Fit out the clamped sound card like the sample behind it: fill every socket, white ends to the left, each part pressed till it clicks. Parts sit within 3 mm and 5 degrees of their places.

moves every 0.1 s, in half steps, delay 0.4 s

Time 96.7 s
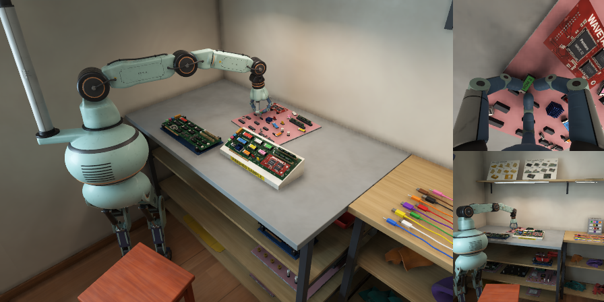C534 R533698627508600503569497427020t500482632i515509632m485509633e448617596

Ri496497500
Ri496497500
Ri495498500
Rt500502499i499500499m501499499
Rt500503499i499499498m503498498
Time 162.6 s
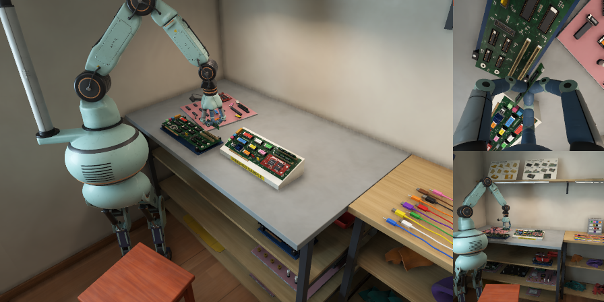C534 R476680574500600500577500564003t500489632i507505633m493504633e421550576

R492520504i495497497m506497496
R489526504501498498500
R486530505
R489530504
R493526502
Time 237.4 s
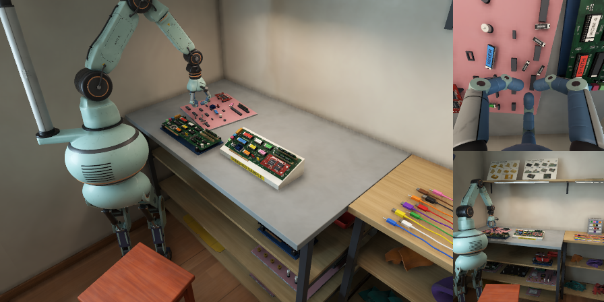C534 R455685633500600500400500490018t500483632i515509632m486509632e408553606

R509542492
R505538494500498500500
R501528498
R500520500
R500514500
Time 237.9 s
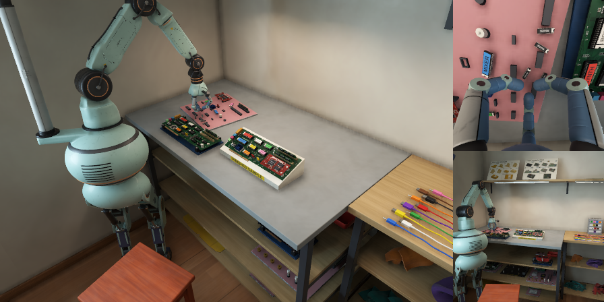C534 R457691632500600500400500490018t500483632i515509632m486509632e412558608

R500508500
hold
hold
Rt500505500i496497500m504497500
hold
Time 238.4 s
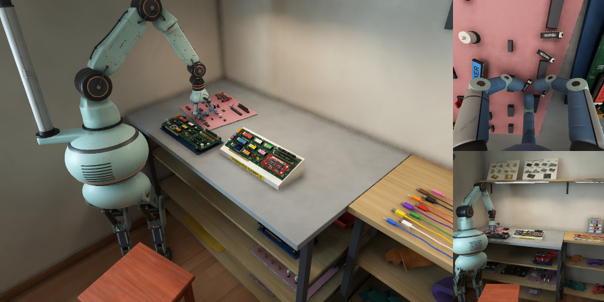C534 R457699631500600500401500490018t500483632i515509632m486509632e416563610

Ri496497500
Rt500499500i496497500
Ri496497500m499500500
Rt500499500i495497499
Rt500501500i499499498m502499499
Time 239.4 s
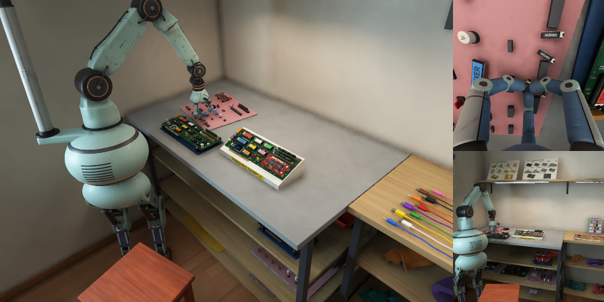C534 R457699631500600500401500490009t500486632i508506632m489507632e416563610

hold
R500486500
R500468500
R500446500500502500500
R501434496500504500500
R501434486500516500500
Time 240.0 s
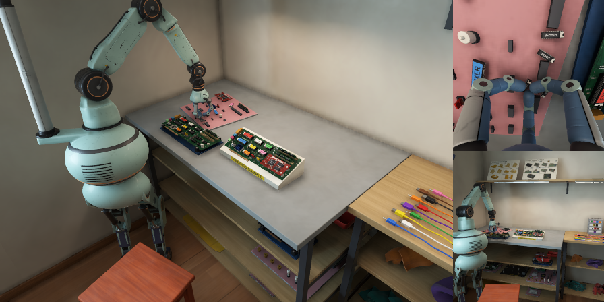C534 R457699631500600500401500490008t500486632i508506632m490506632e416563610

R502444471500532500500
R505464454500556500500
R505484436499576502500
R506494425499588502500
R507498420498592499500
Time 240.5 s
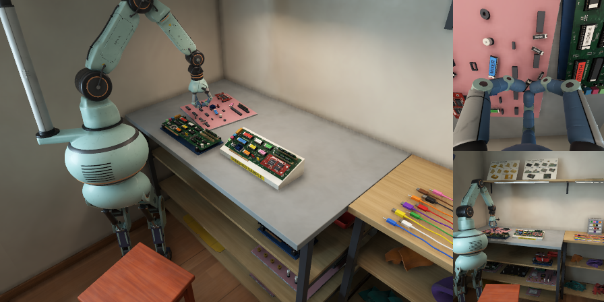C534 R457683629500600501400500499008t500486632i508506632m490506632e410553605

R508500419498594499500
R507502420499596502500
R507502420499596502500
R505500419498596499500
R505500419498596499500
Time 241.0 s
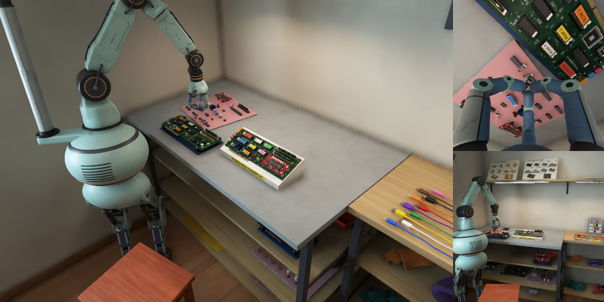C534 R459680610501600500427500569008t500486632i508506632m490506632e409548595

R507500420497594500500
R507500420499594502500
R507502423500592500500
R507502433498580499500
R505504446497562500500
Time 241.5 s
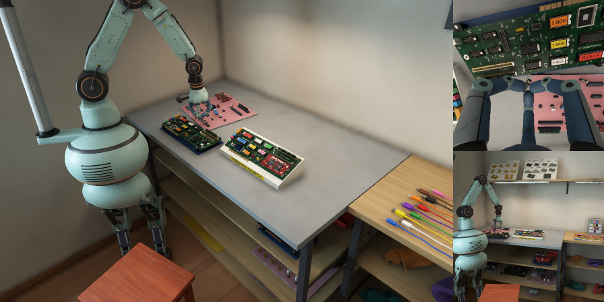C534 R461680588500600500510500599008t500486632i508506632m490506632e412545585

R502504467497540500500
R502504484498520499500
hold
R500500500500502500500
R500500500
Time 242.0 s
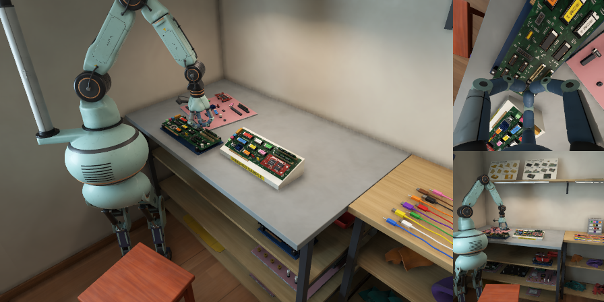C534 R463680570500600500574500568008t500486632i508506632m490506632e415545576

hold
hold
R494510501
R490522503
R488532503
R489536502
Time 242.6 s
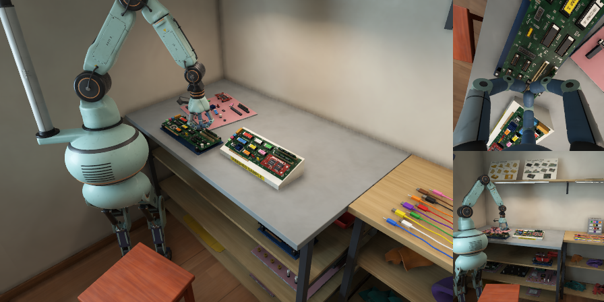C534 R463681568500600500578500563008t500486632i508506632m490506632e415545575

R490536503
R493532502
R496524502
R498516499
R500510500
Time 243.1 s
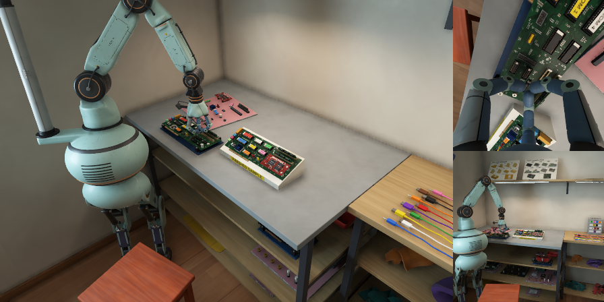C534 R461687569500600500578500563008t500486632i508506632m490506632e419548575

R500508500
R500508500
R500506500
R500504500
hold
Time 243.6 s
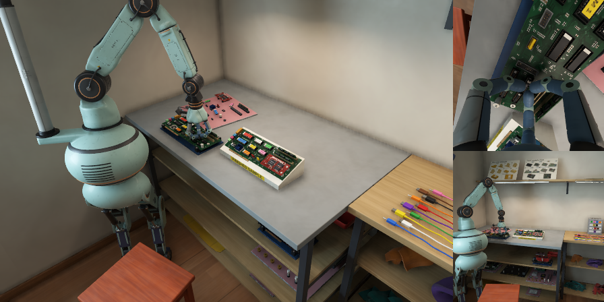C534 R460693569500600500578500563008t500486632i508506632m490506632e423552576

hold
R500506500t500504498i498496498m502496498
R500508500t500507497i496494496m505494496
R500510500t500508496i494493495m506494495
R500514500t500507497
R500514500i494494494m506494495
R500514500
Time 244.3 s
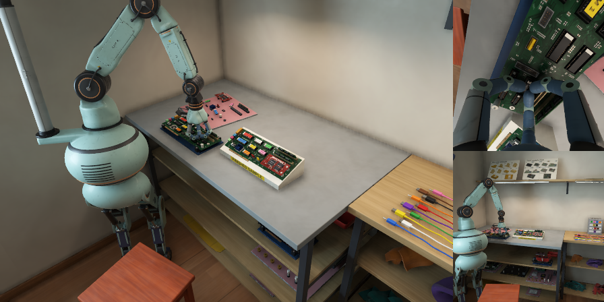C534 R460694569500600500578500563008t500486631i508506632m490506632e424552576

hold
hold
R502506501t500504499i496495496m504495497
R502500501t500501500i499498499m501498499
R502486501t500499500i501501500m499501500
R502472501t500497500i503502500m497502500
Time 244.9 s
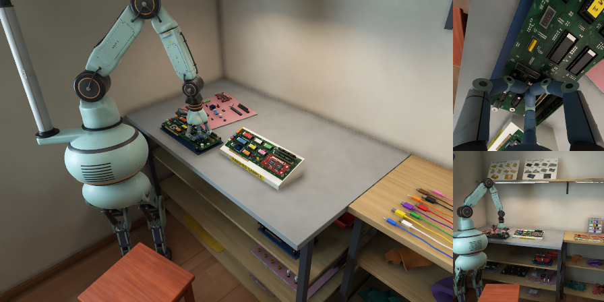C534 R460695569500600500577500563006t500487629i506507631m493508630e425553576

R500456500t500493500i508505500m493505500
R502450504500502500500t500494501i510504501m491504501
R509460522500508500500t500496502i509502501m492502502
R521476546500516500500t500498502i506501501m494500502
R535490576500526500500i503500501
R548498603500536500500t500499501
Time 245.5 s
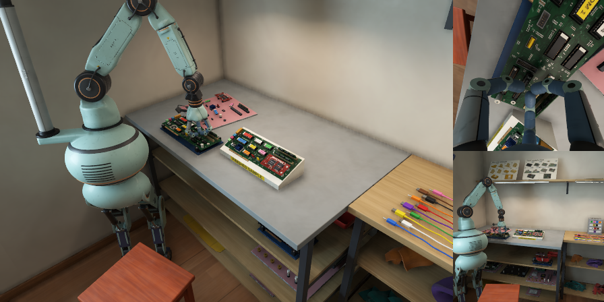C534 R460689569500600500578500563013t500483630i509509631m490509630e420549576

R555500621500542500500
R559500629502544501500
R559502629503546500500
R560502630501546498500
R559500631501546498500
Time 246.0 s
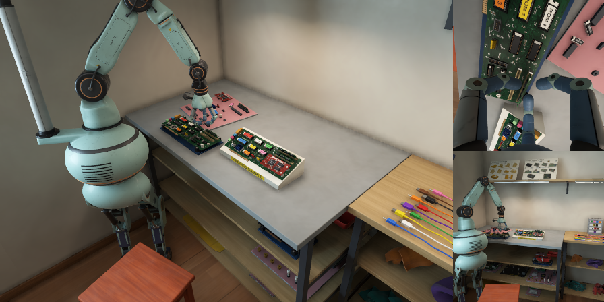C534 R467683585500600499588500547027t500479632i518511632m482511632e417549583

R559502634501546498500
R560502630501546498500
R558504626501544498500
R550506610503538500500
R540510587503532500500
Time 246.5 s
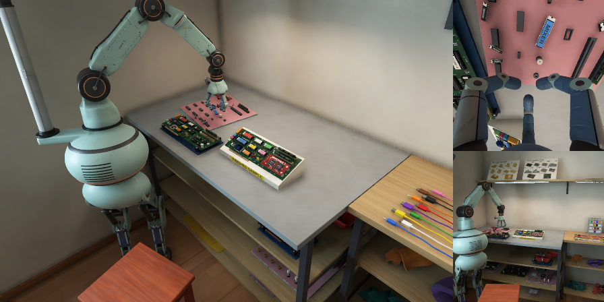C534 R483683621500600499600500506027t500478633i519511632m481511632e423561599

R527508555502520497500
R514506525502510497500
R506504509
hold
hold
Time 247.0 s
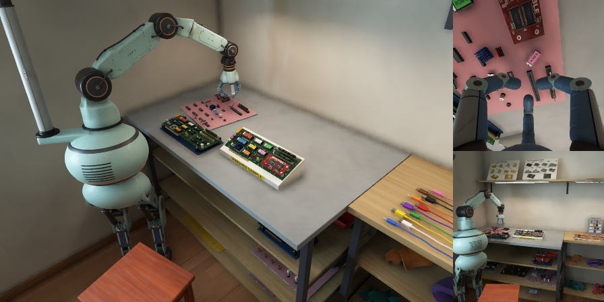C534 R497684652499600499595501469027t500478633i519511632m481511632e430583612

R500500500500500500500
hold
R500500500
Rt500497505
Rt500496505
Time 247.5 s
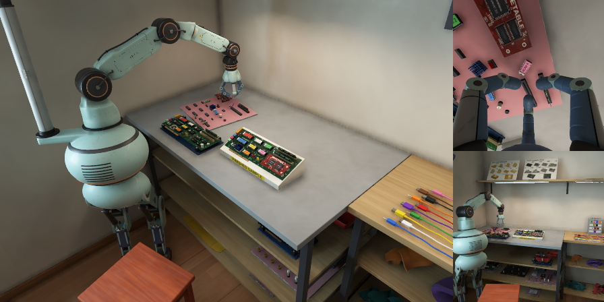C534 R498685656500600500593500464027t500478633i519511632m481511632e431587614

Rt500497504
Rt500498502
Rt500499502
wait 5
R500510503
R498520506
R497530508500502500500
R498536509
R500538507
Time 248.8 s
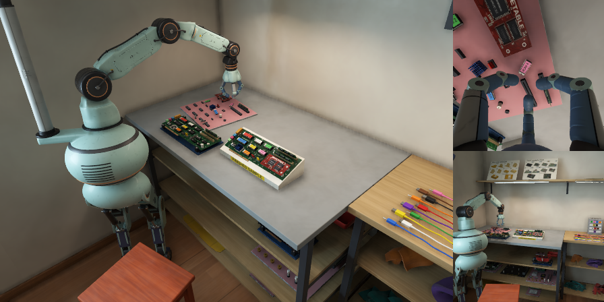C534 R498685656500600500593500464030t500474639i519511632m481511632e431587614

R499534504
R499526502
R500518500
R500512500
R500506500
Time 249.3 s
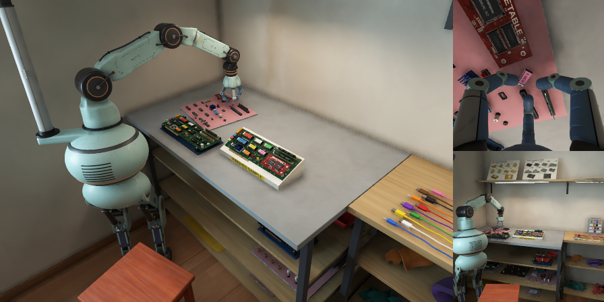C534 R498694658500600500593500464030t500474639i519511632m481511632e432592615

R504502498
R511500496
R514500495
R514500495
hold
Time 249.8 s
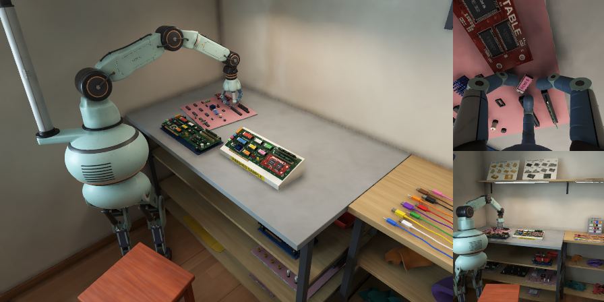C534 R498698658500600500593500464030t500474639i519511632m481511632e433595616

hold
R497494500
R497488500
R499478502
R500468500
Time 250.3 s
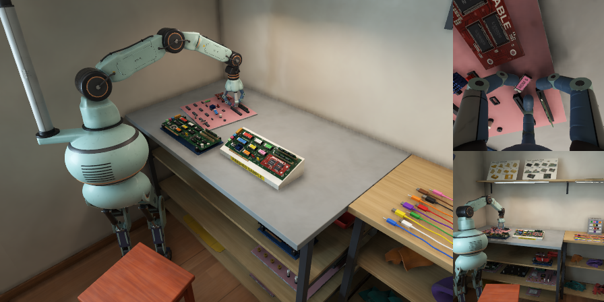C534 R501698657500600500593500464030t500474639i519511632m481511632e434597615

R500456497
R499450494
R500460487
R499478482
R498490486
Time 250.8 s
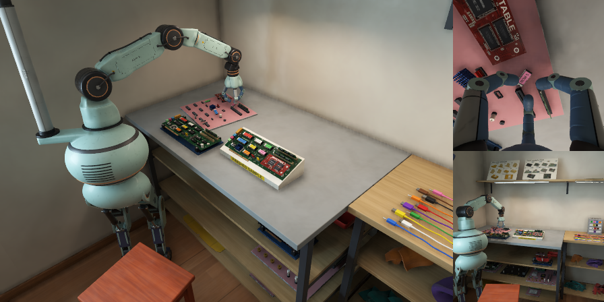C534 R500692657500600500593500464030t500474639i519511632m481511632e433594615

R500496493
hold
R500500500
hold
hold
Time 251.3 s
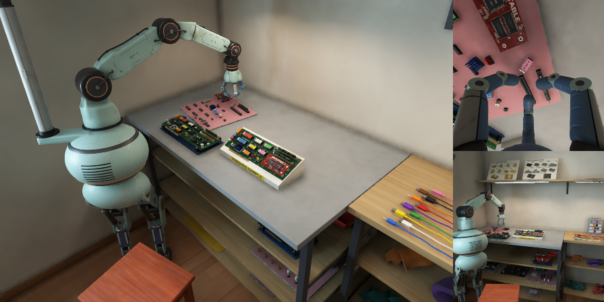C534 R500684653500600500593500464030t500474639i519511632m481511632e432587613

R499512504500504500500t500503496i501500500m499501500
R498524509500506500500t500504493
R498534513500508500500
R496540515500508500500
R496542512500506500500
R497538508500504500500
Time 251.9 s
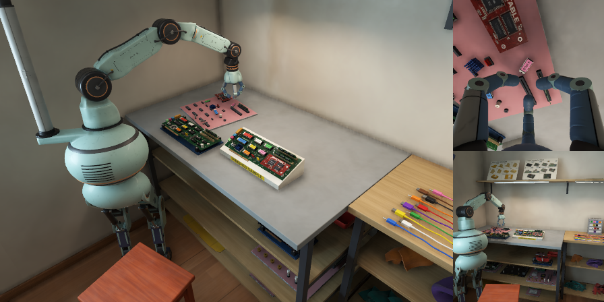C534 R500686654500600500592500462030t500476637i519511633m481511632e432587613

R500528503
R500522500
R500512500
R500506500
R500504500
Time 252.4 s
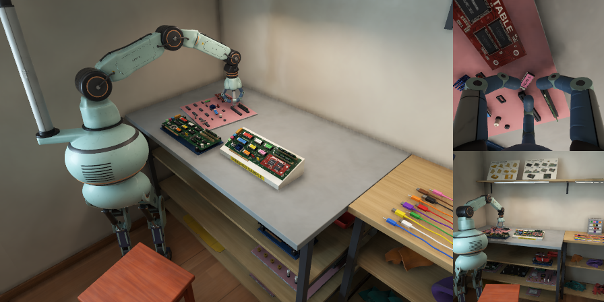C534 R499696657500600500590500457029t500478632i519511633m480512632e433595615

hold
hold
hold
Rt500505500i496498500m504497500
hold
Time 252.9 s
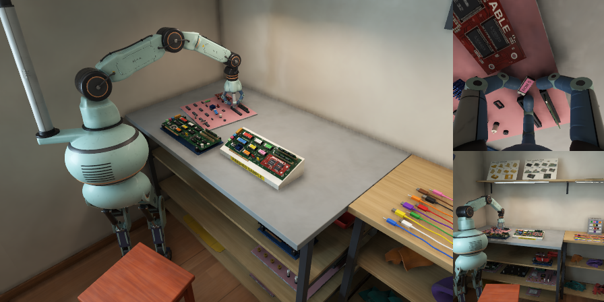C534 R499699657500600500590500457029t500478632i519511633m480512632e433597616

Ri496498500m504497500
Rt500499500i496497500m502499500
Ri496497500m500500499
Ri495497500m499500500
Rt500501499i499499498m502499499
Rt500503499i499499498m503498499
hold
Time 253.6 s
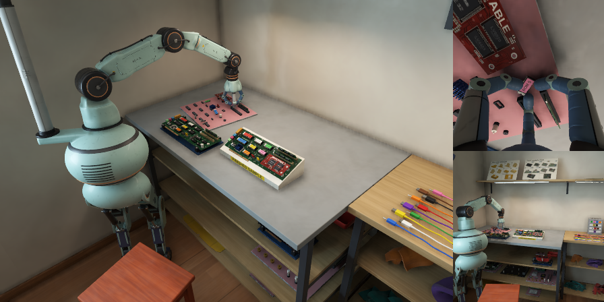C534 R499699657500600500590500457021t500481633i516509633m484509633e433597616

hold
R500484500i500498499
R500466500500502500500
R498448499
R496436495500504500500
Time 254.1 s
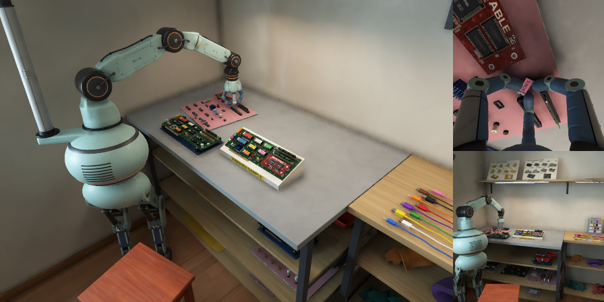C534 R499699657500600500590500457018t500481632i513508632m485509632e433597616

R487432480500514500500
R473440462500530500500
R452462437500552500500
R435484414500570500500
R423494400499582502500
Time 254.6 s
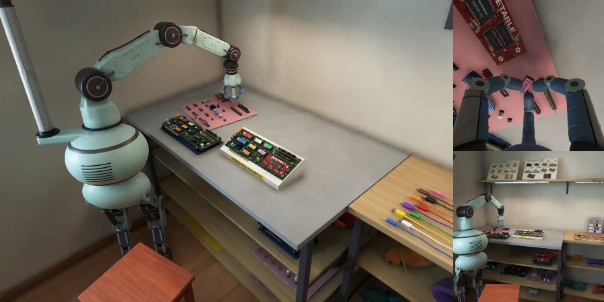C534 R499689656500600500589500455018t500481633i513508632m486509632e432590614

R416498392499588502500
R415500389499590502500
R415500389499590502500
R417500391499590502500
R417500391499590502500
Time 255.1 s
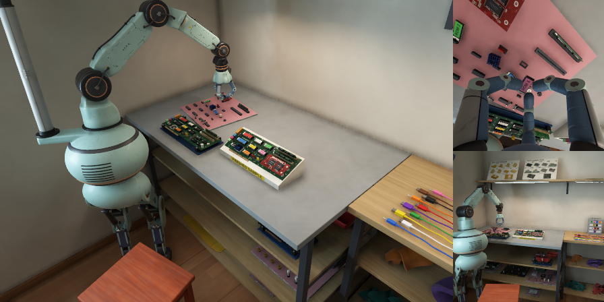C534 R485680638501600501554500416018t500481633i513508632m486509632e422565606

R417500391499590502500
R419502395499586502500
R431504409498576503500
R445504429498560503500
R466504455497536500500
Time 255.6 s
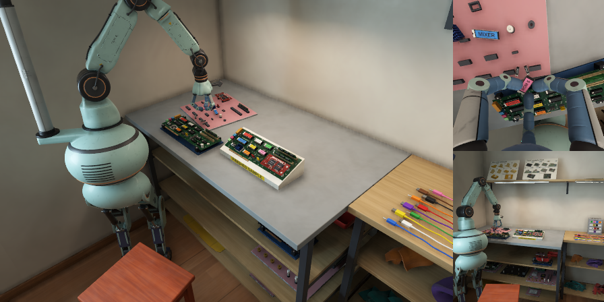C534 R462680608501600501472501404018t500481633i513508632m486509632e411548593

R486504479497516500500
R495504494499506502500
R497502498499502502500
hold
R500500500
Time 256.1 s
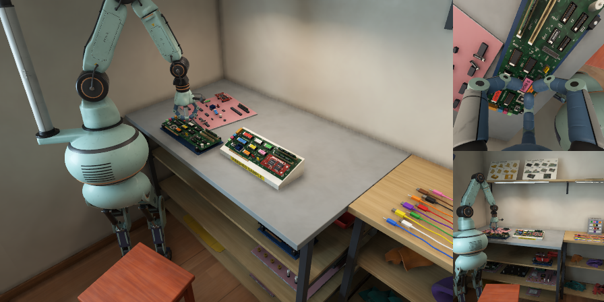C534 R446680586501600501421501439018t500481633i513508632m486509632e404541584

hold
hold
R506510499
R510522497500498500500
R512534497500496500500
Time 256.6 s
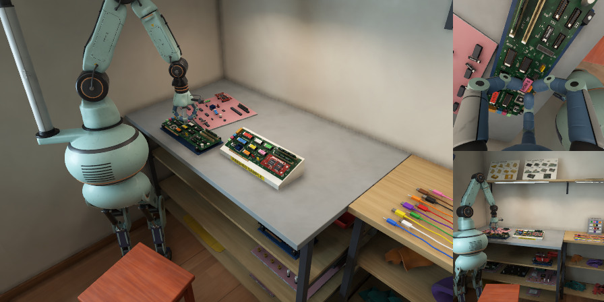C534 R445681585500600500419500441018t500481633i513508632m486509632e404541584

R514538498501496498500
R511536498
R507530498500498500500
R504524498
R501516498
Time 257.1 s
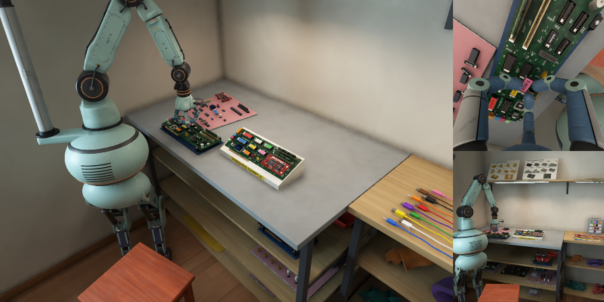C534 R447686584500600500420500439018t500481633i513508632m486509632e409544584

R500510500
R500508500
R500506500
R502506501
hold
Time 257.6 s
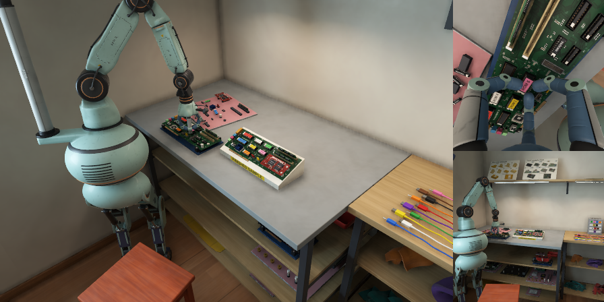C534 R448693584500600500421500438018t500481633i513508632m486509632e416549586

hold
R500506500t500503498i499496499m501496499
R500510500t500507496i494493496m506492495
R500514500t500512493i488489491m512489490
R500518500t500513493i487488489m513488488
R500518500i490487490m510487489
